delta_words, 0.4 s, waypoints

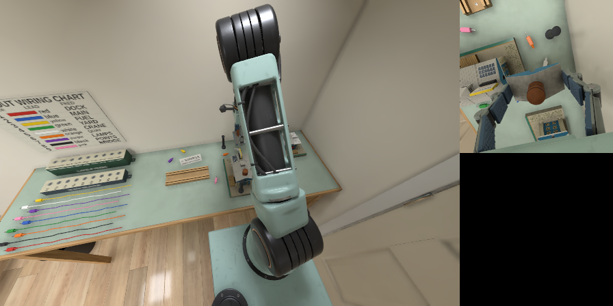R 48 587 574, 0 100 0, -16 0 99, 96. Base. Head -11 52. Camera 740, 0 79 62, 100 0 0

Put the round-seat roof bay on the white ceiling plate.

R right 144 up 20 away 24 tipaway 0 close 10 B500500500
